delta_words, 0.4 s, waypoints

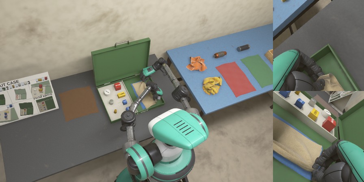R 254 1604 1151, -16 98 -7, -92 -17 -35, 0, tips 16 44 122, 21 57 125, 4 54 125, -12 51 122, -28 53 110. L 333 1602 973, -18 98 -8, -89 -20 -42, 0, tips 16 -43 122, 21 -58 125, 4 -57 124, -13 -53 122, -28 -54 109. Base. Camera 1637, 10 83 54, 99 -12 0

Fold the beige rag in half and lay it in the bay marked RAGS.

R left 1 up 1 tipright 2 open 9t499490502i500503500m500506501r500508499l500509500 L left 1 up 1 tipaway 1 tipright 3t500501500i499503499m499500500r500497500l500496500 B500500500
